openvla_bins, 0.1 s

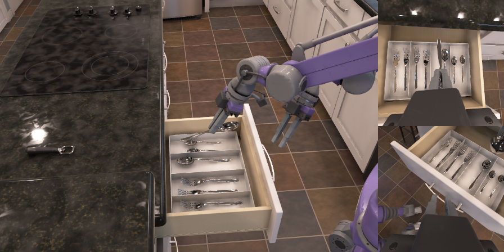R 280 48 1101, -43 86 29, -60 -51 62, 18. L 73 6 1081, -40 64 66, -14 -75 65, 5. Camera 911, -2 -75 -66

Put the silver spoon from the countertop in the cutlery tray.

127 137 134 128 127 127 57 124 140 138 127 130 127 0
